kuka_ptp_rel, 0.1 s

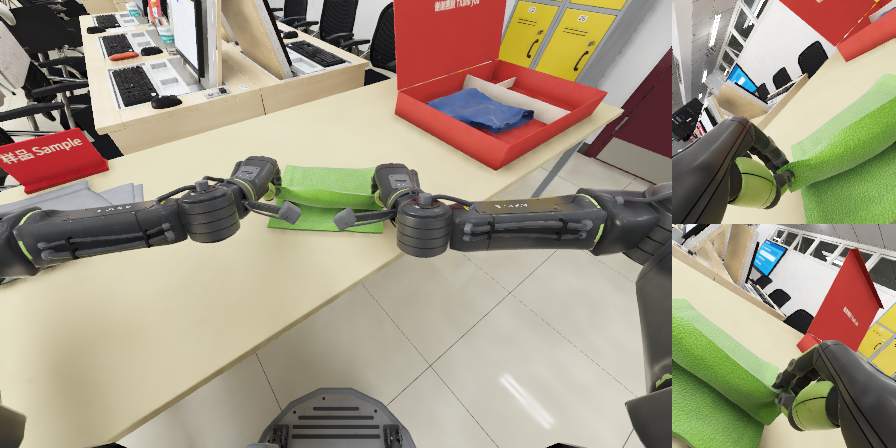R joints 85 39 -95 128 15 -86 93, 507 -91 66, 49 2 -87, 87 3 49, 0, tips 16 50 121, 23 58 126, 3 56 125, -13 50 122, -27 52 110. L joints 80 50 -88 127 16 -71 82, 523 129 69, 48 -7 -87, -86 12 -49, 0, tips 16 -47 122, 16 -60 126, 4 -58 125, -13 -52 121, -28 -54 109. Torso joints 256. Base. Head 0 49. Camera 100 0 442, 66 0 -75, 0 -100 0

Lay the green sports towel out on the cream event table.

R: PTP_REL {A1 -0.40, A2 0.07, A3 -0.21, A4 0.30, A5 -0.55, A6 -0.22, A7 0.22}
L: PTP_REL {A1 -0.40, A2 0.14, A3 -0.16, A4 0.19, A5 -0.57, A6 0.00, A7 0.24}
